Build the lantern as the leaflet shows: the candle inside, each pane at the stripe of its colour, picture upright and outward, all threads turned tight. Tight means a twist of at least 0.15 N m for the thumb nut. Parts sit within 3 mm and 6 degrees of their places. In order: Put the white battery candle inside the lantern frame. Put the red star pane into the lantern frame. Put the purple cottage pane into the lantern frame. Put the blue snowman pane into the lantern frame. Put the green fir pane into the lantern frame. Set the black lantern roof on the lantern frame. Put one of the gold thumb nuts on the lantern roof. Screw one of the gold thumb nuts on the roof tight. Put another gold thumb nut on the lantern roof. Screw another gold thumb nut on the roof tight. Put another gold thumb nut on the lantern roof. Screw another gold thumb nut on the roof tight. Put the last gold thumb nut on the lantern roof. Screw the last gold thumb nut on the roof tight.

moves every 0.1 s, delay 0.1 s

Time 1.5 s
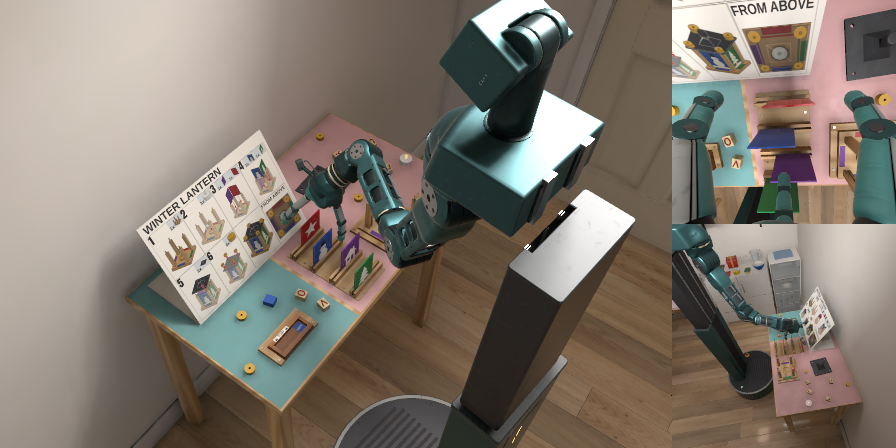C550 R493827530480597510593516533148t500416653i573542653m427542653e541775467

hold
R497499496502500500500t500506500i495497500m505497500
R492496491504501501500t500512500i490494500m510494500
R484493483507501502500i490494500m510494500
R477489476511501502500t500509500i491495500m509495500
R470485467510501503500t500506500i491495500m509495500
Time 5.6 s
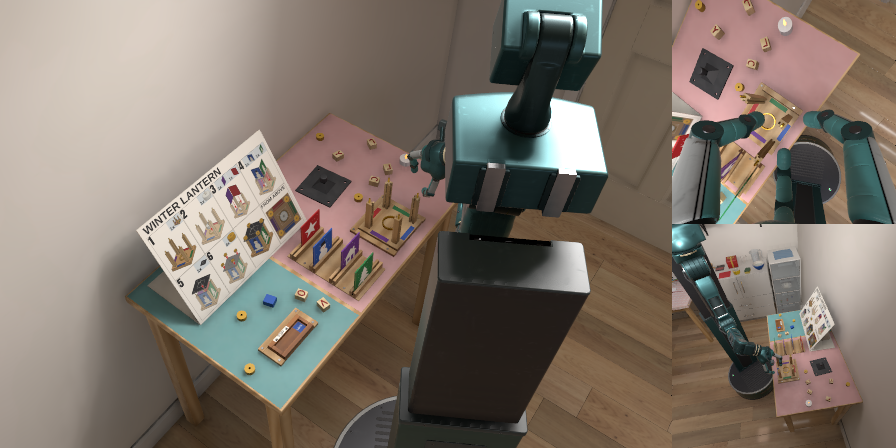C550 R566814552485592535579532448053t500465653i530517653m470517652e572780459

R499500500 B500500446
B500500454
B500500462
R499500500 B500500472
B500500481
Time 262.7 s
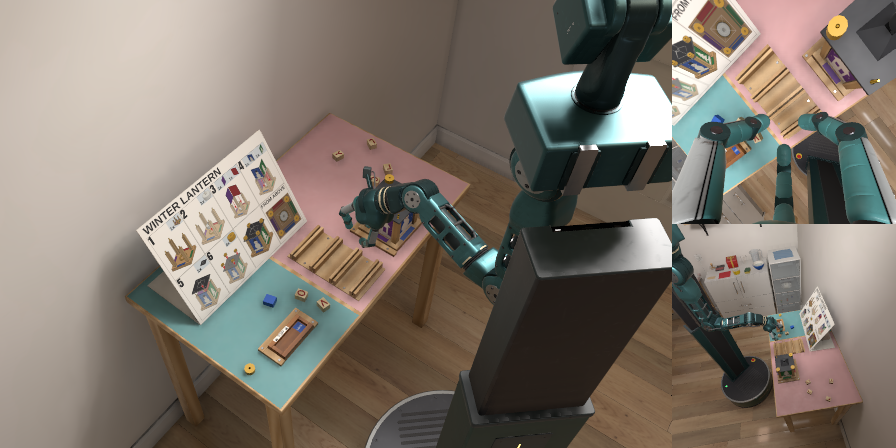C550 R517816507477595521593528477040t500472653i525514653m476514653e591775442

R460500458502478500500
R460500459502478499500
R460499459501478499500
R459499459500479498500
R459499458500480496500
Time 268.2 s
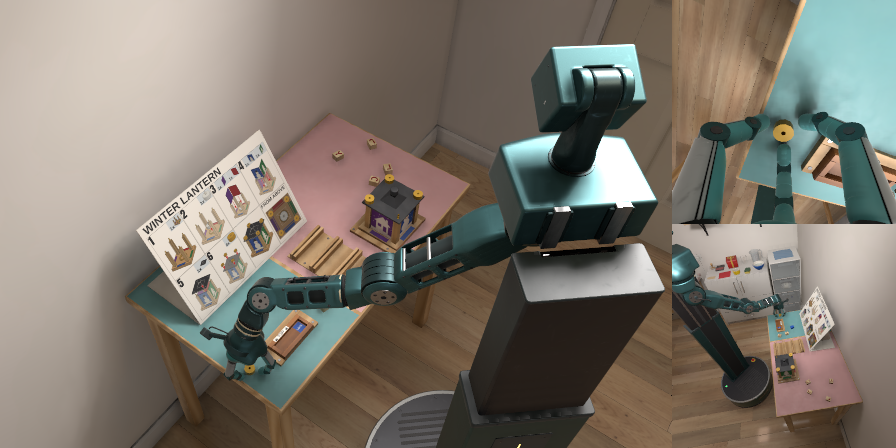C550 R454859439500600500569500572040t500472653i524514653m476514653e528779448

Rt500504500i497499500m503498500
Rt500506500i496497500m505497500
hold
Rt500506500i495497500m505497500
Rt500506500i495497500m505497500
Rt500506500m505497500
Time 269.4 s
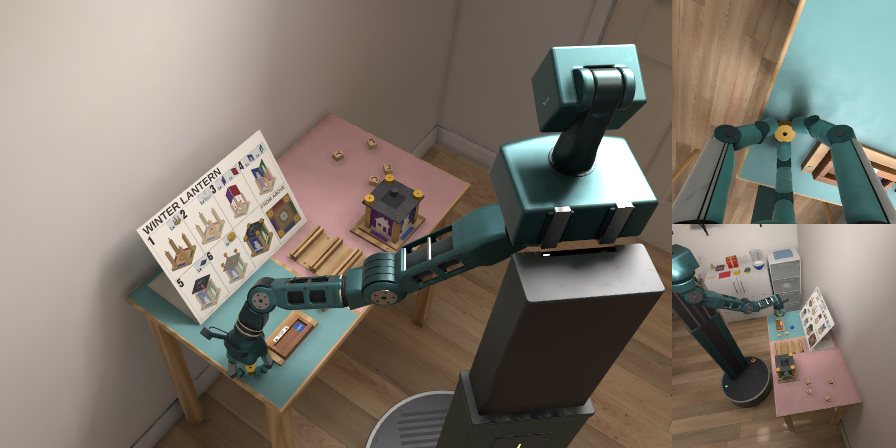C550 R454859439500600500569500572020t500483653i517510653m484510653e528779448

R500487500
R500479500
R500475500
R501478500
R501484500
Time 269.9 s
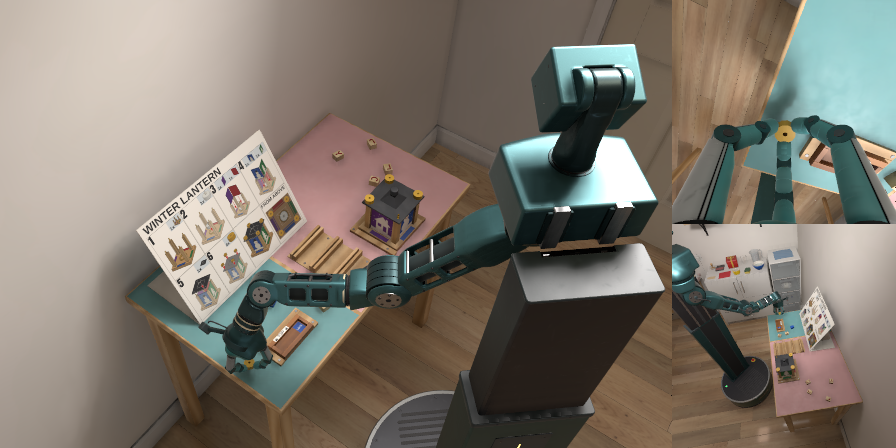C550 R454852439500600500569500572019t500483652i516509652m484509652e531782448

R500492500
R500497500
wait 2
R500500500
hold
R500498500
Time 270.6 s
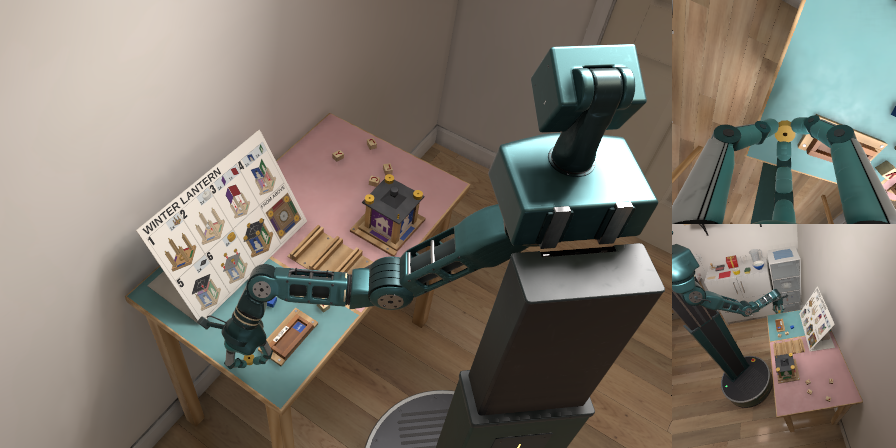C550 R454847439500600500569500572019t500483652i516509652m484509652e532783448

R500493500e500493500
R500486500e500484500
R500478500e500478500
R501473500e501478500
R501472500e501478500
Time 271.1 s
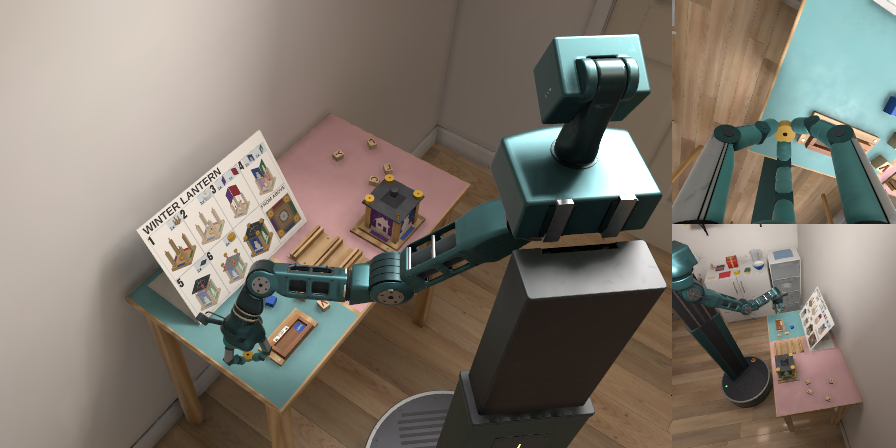C550 R454842439500600500569500572019t500483652i516509652m484509652e532778448

R500475500e500477500
R500477500e500477500
R500478500e500477500
R500478500e500477500
R500478500e500478500
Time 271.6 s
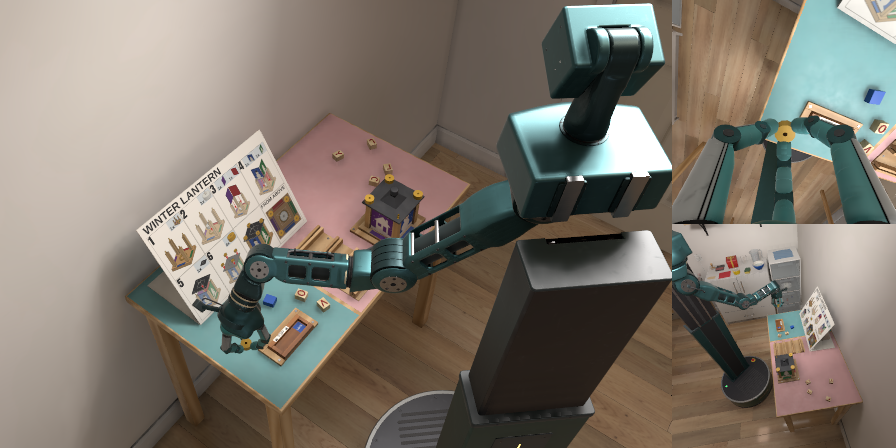C550 R454829439500600500569500572019t500483652i516509652m484509652e532766448

R500479500e500478500
R500480500e500478500
R500483500e500478500
R500488500e499483500
hold
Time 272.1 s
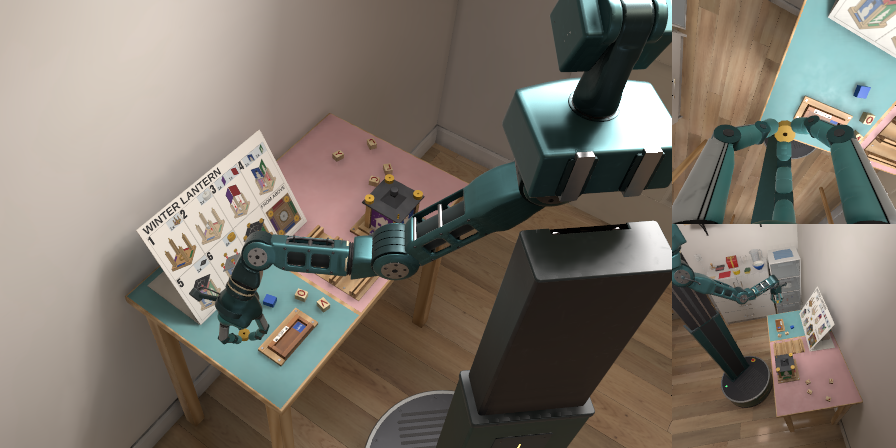C550 R454819439500600500569500572019t500483652i516509652m484509652e532755448

hold
hold
hold
hold
B496500500
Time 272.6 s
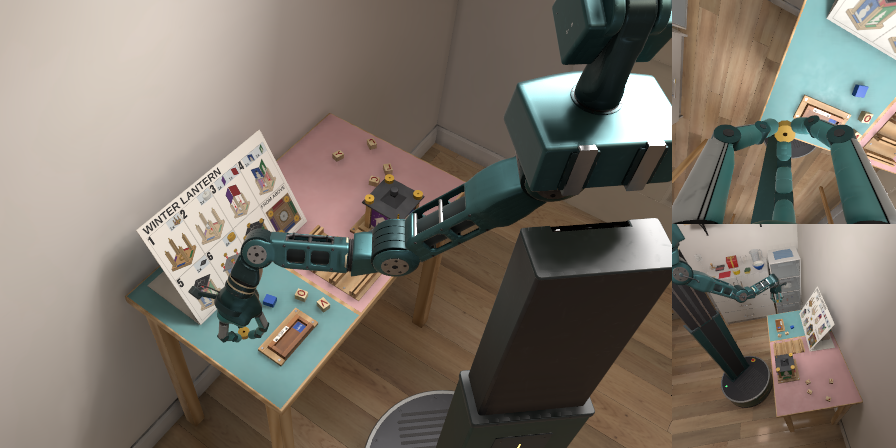C550 R454817439500600500569500572019t500483652i516509652m484509652e532753448

B485500500
B472500500
R501500496501500500500 B466500501
B472500501
R500499497
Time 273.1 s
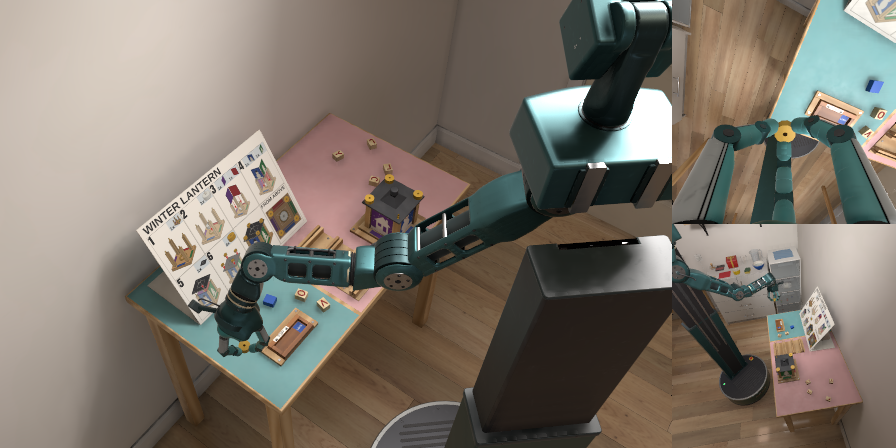C550 R455817429500600500569500572019t500483652i516509652m484509652e533753439

hold
hold
hold
hold
R501499494
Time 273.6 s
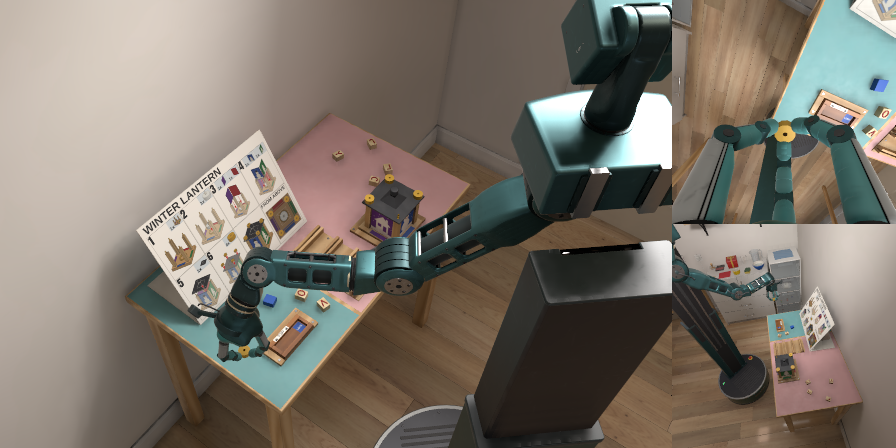C550 R455817429500600500569500572019t500484652i516509652m484509652e533753435

hold
hold
hold
R503500507500496501500
R507500509500490503500
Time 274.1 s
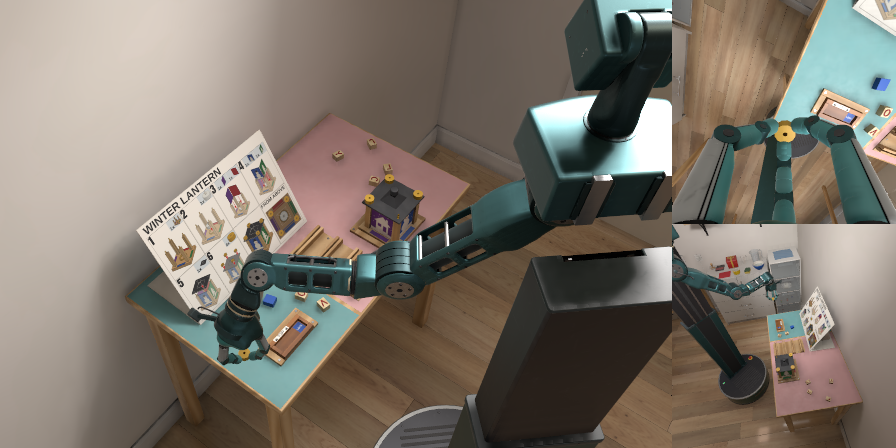C550 R455817427500600500569500573019t500483652i516509652m484509652e533753435

R513499513501483504500
R518499518503477506500
R523499526504470508500
R527500533505463509500
R532499539509457509500
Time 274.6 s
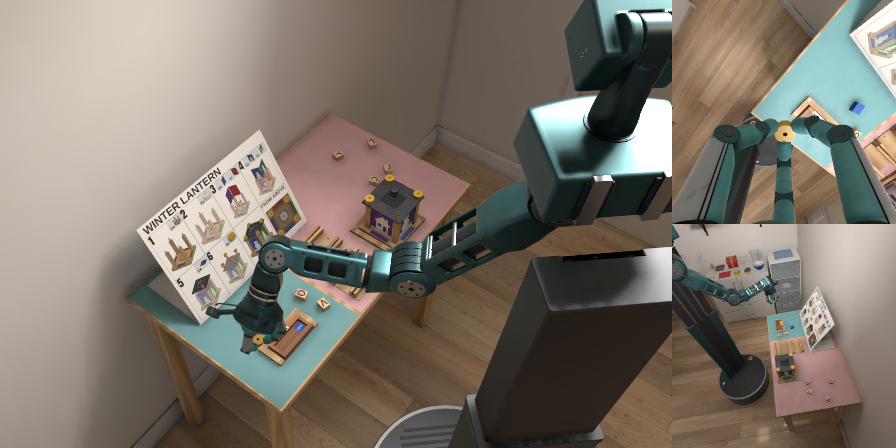C550 R463817436488599503535502594019t500483652i516509652m484509652e540758439

R536499542513453511500
R538500542518453515500
R538500541523454519500
R538500541530457518500
R538500542535460514500
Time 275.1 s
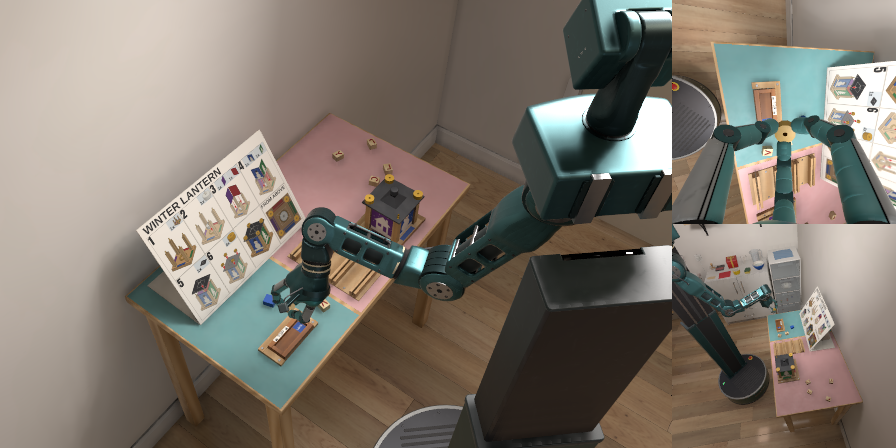C550 R481816457457590511461471587019t500483652i516509652m484509652e557767444

R539499544538461504500
R538499545539462494500
R537498546538463486500
R537498547535463479500
R536497547527463472500
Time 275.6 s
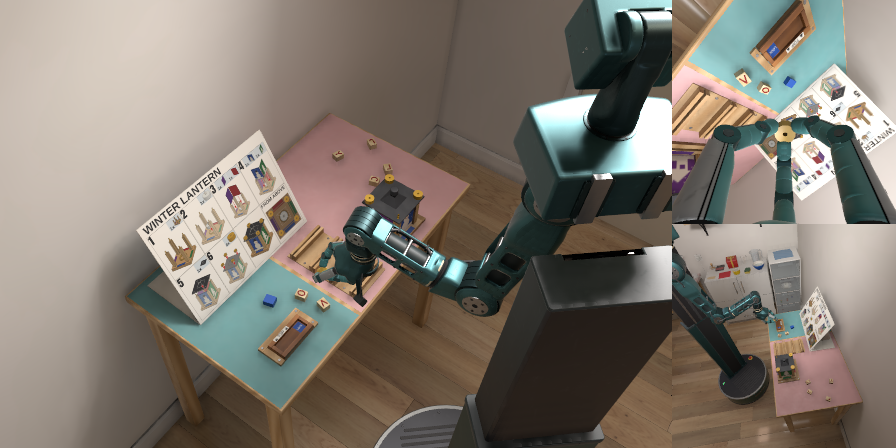C550 R500815480445579527421440513019t500483652i516509652m484509652e575773439

R535496547520462466500
R534496548512460464500
R535496548506457465500t500511495i483491491m517491491
R536497549504455471500
R537497548504453478500
